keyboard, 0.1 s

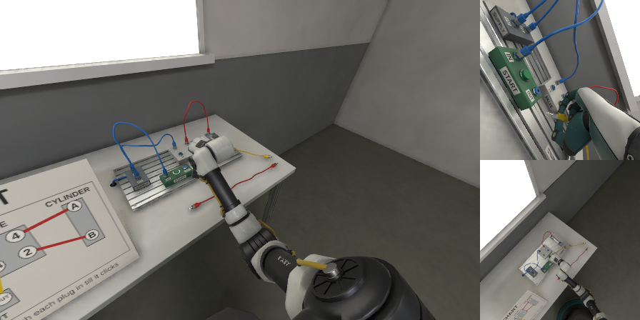R -127 497 590, 3 87 49, -83 -26 50, 2, tips 18 34 106, 21 58 108, 6 45 62, -10 43 56, -22 42 51. Base. Head -41 36. Camera 565, 5 65 76, 100 -7 0

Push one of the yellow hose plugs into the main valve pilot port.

> a5 r4 w7 i3 q1 l2 x2
